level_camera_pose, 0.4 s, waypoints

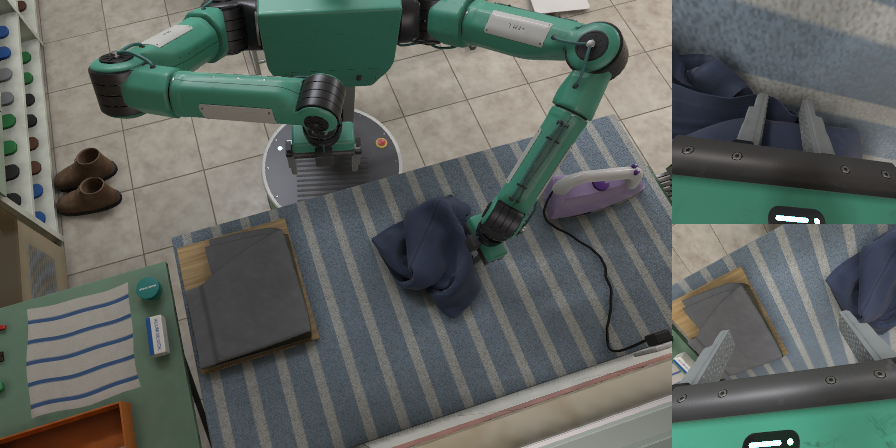R -30 876 486, 0 100 0, 100 0 6, 110. L 338 1202 412, -9 100 -4, 36 -1 -93, 33. Base. Camera 2037, -1 93 38, 100 1 0
R493719371500600500600500506110 L584800353491600496536499407033 B500500500

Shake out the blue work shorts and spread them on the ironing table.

L585801353491600496536500407023
